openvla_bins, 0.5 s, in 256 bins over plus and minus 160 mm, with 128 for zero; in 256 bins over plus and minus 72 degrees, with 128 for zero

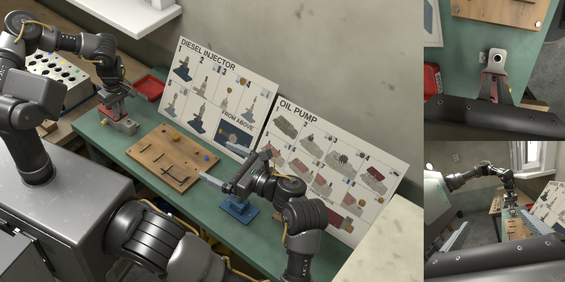R 14 51 1165, -81 -37 44, 57 -63 53, 110. L -327 -100 1607, 1 67 74, -71 53 -47, 14. Camera 1191, -1 -67 -74

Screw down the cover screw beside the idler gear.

128 128 128 128 128 128 255 128 129 128 127 59 52 32
